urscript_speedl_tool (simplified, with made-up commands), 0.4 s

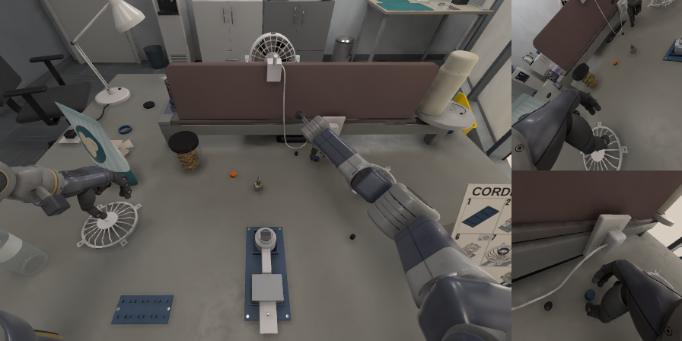R 243 595 613, -10 98 18, 86 0 51, 40, tips 15 20 124, 24 74 125, 6 74 125, -10 40 66, -21 39 60. L -344 451 297, 0 100 0, -42 0 -91, 50, tips 15 -14 124, 23 -79 125, 6 -79 125, -10 -40 66, -21 -39 59. Base. Head 0 48. Camera 624, 0 74 67, 100 0 0

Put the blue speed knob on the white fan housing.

right: speedl(in_tool([0.001, 0.000, 0.030, 0.00, 0.00, 0.00]), a=5)
right: rq_move(150)
right: set_thumb([0.000, 0.000, 0.000])
right: set_index([0.000, 0.000, 0.000])
right: set_middle([0.000, 0.000, 0.000])
right: set_ring([0.000, 0.000, 0.000])
right: set_little([0.000, 0.000, 0.000])
left: speedl(in_tool([0.000, 0.000, 0.000, 0.00, 0.00, 0.00]), a=5)
left: rq_move(123)
left: set_thumb([0.000, 0.000, 0.000])
left: set_index([0.000, 0.000, 0.000])
left: set_middle([0.000, 0.000, 0.000])
left: set_ring([0.000, 0.000, 0.000])
left: set_little([0.000, 0.000, 0.000])
set_base([0.000, 0.000, 0.000])
set_head([0.00, 0.00])
